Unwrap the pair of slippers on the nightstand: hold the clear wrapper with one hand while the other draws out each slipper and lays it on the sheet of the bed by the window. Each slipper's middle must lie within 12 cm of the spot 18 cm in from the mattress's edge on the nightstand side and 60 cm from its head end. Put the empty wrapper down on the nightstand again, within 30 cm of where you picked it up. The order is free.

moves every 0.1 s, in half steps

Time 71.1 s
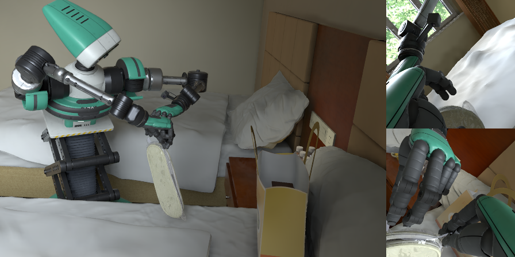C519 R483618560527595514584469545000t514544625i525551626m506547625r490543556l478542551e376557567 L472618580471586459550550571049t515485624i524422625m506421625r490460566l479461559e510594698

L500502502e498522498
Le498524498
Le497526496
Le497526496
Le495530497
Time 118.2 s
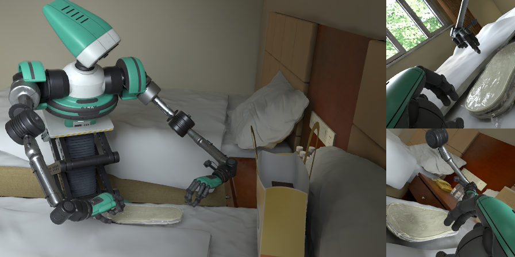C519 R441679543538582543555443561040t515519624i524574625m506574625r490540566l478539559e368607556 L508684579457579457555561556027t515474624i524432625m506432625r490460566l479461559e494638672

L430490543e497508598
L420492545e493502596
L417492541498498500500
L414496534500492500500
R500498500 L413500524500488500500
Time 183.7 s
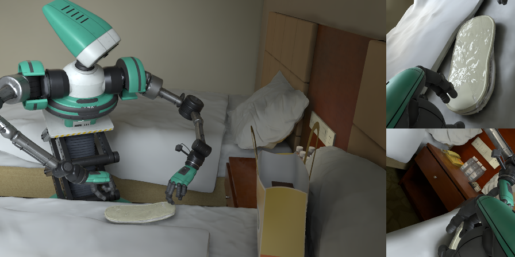C519 R428684584533594513576466555007t516531623i516562624m506543573r490540565l479539559e337589550 L493685586493599492564511577036t515479624i524427625m506427625r490460566l479461560e504623687

Rt500506499i500495499m500500499r500500499l501500499
Rt499496501i499504501m500500501r500500501l500500501
Rt500503500i500497500
Rt500496501i499503501
hold
hold
hold
Ri500501500
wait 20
R499506494
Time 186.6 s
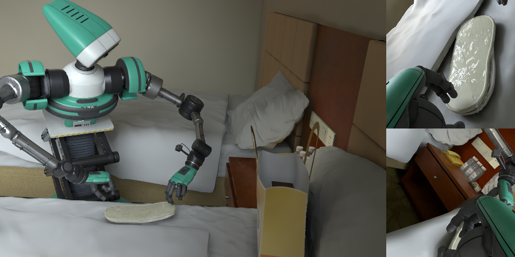C519 R428684584533594513576466555012t515527624i515566625m506543574r490540566l479539559e337589550 L493685586493599492564511577036t515479624i524427625m506427625r490460566l479461560e504623687

R498512488
R496518486
R496520486
R496520485
R496516486
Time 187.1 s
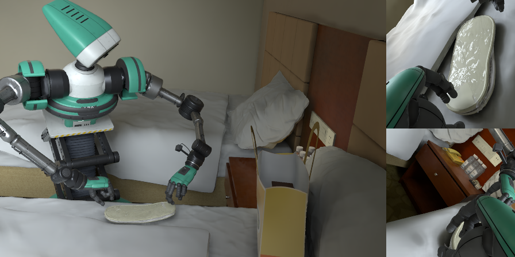C519 R427688581533594513576466555012t515527624i515566625m506543574r490540566l479539559e338591550 L493685586493599492564511577036t515479624i524427625m506427625r490460566l479461560e504623687

hold
R500502498
hold
hold
R503486493t500497500i500503500
R506474489500502500500t500491500i500509500
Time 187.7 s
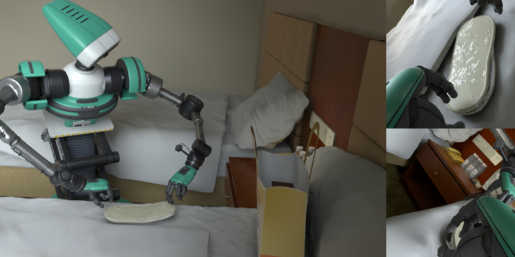C519 R427689579533594513576466555013t515527624i515567625m506543574r490540566l479539559e338591550 L493685586493599492564510577036t515479624i524427625m506427625r490460566l479461560e504623687

R514470484501506504500t500486500i500514500
R520476483500510510500
R527484480497518517500t500493500
R533494479495524523500i500502500
R535498476496526525500
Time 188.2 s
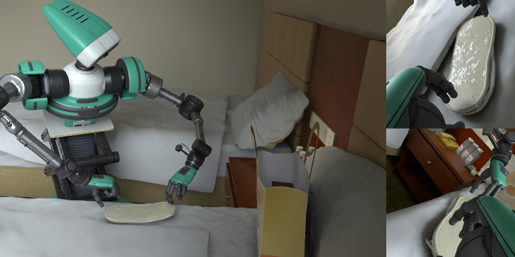C519 R433684574524597508586476545034t515513624i515581625m506543574r490540566l479539559e345583550 L493685586493599492564510577036t515479624i524427625m506427625r490460566l479461560e504623687

R537498476496528525500
R537500476494528525500
R533502479495524523500
R522506486496516515500
R511510494497508507500
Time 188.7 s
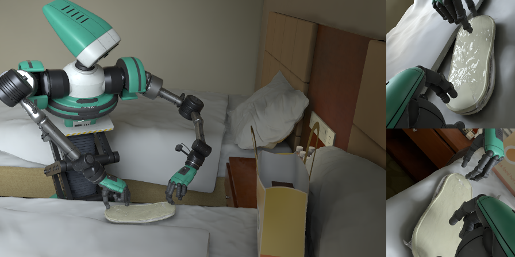C519 R441685569505600501596495526035t515512624i515581625m506543574r490540566l479539559e362574554 L493685586493599492564511577036t515479624i524427625m506427625r490460566l479461560e504623687

R502508498 L498500500
R500502500500500500500
R500500500
hold
hold
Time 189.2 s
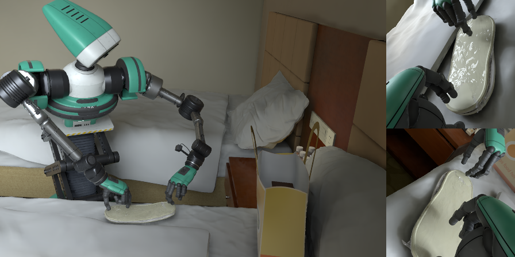C519 R441686568504600501597496525035t515512624i515581625m506543574r490540566l479539559e363575554 L493686586493599492564511577036t515479624i524427625m506427625r490460566l479461560e504623687

hold
R498506500
R498512500
R498516500
R498518500
R498518500
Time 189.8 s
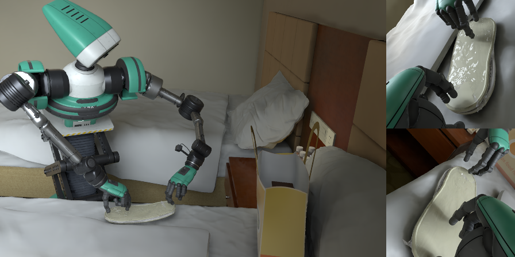C519 R440689568504600501597496525035t515512624i515581625m506543574r490540566l479539559e362578553 L493686586493599492564511577036t515479624i524427625m506427625r490460566l479461560e504623687

R498516500
hold
hold
Ri500501500
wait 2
R496504501t500505500i500495500
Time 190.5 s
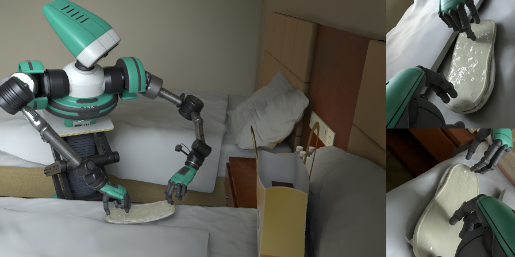C519 R440691568504600501597496525035t515512624i515581625m506543574r490540566l479539559e362580553 L493686586493599492564511577036t515479624i524427625m506427625r490460566l479461560e504623687

R494504499
R492502499t500505500
R492502499t500504500i500495500
R492504499t500504500
R490504498t500504500i500499500
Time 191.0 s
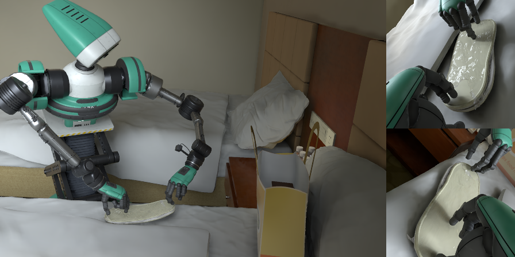C519 R439691568504600501597496525030t515516624i514581625m506543574r490540566l479539559e361580553 L493686586493599492564511577036t515479624i524427625m506427625r490460566l479461560e504623687

R490504498t501504500i501500500
R490504498t501504500
R490504498t500504500i501500500
R490502498
R490502498t500503500i500499500
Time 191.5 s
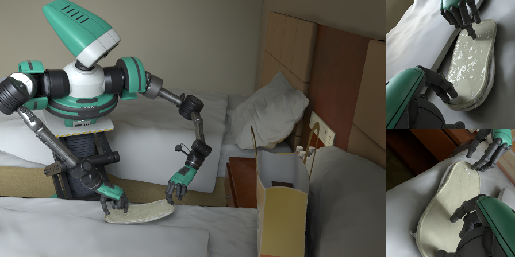C519 R437691567504600501597496525028t515522624i515587625m506543574r490540566l479539559e359580552 L493686586493599492564511577036t515479624i524427625m506427625r490460566l479461560e504623687

Rt500503500i500499500
R492504499t500503500i500499500
R490504500t500503500
R490502498i500498500
R490502498t500502500i500498500
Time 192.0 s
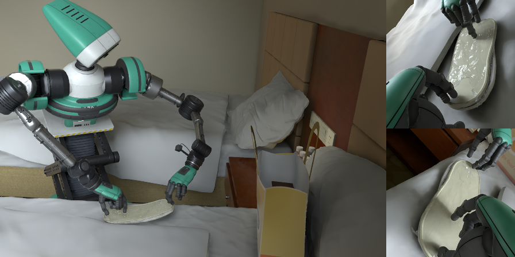C519 R436691567504600501597496525025t515527624i515591625m506543574r490540566l479539559e357580552 L493686586493599492564511577036t515479624i524427625m506427625r490460566l479461560e504623687

R491502497t500502500
R492504499
R492502499t500501501i500497501
R494502499
R496502499t500502500i500497501
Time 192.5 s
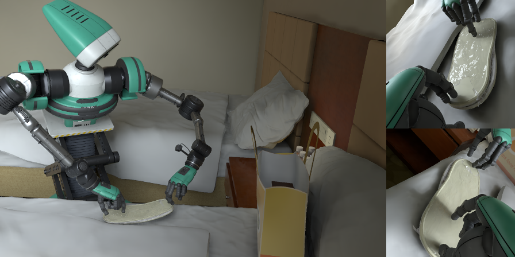C519 R434691567504600501597496525022t515530624i515592625m506543574r490540566l479539559e356580552 L493686586493599492564511577036t515479624i524427625m506427625r490460566l479461560e504623687

Rt500503500i500499500
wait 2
Rt500503500
Rt500504500
hold
Rt500505500
Rt500505499
Rt500506499
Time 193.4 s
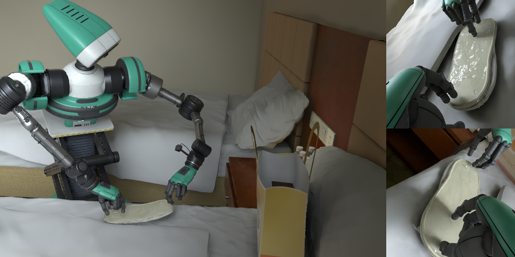C519 R434691567504600501597496525017t515536625i515593625m506543574r490540566l479539559e356580552 L493686586493599492564511577036t515479624i524427625m506427625r490460566l479461560e504623687

Rt500506499
hold
Rt500504500
R498498500502500498500t500506500
R496494499503500491500t500507499
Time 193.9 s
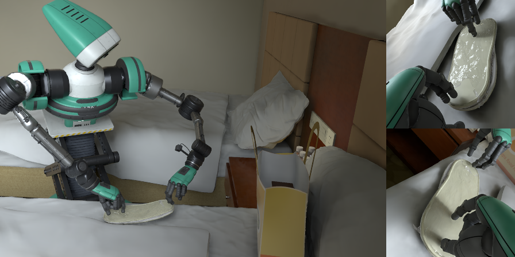C519 R434691567505600501597495525012t515540625i515592625m506543574r490540566l479539559e355580552 L493686586493599492564511577036t515479624i524427625m506427625r490460566l479461560e504623687

R492490499504500485500
R490488500505500481500i500497500
R485488496506500477500t501506497i501490501m500500499r500500499l500500499
R479492495506500475500t500496500i500498500
R477494494506500475500t500499501i500495500m500500501r500500501l500500501
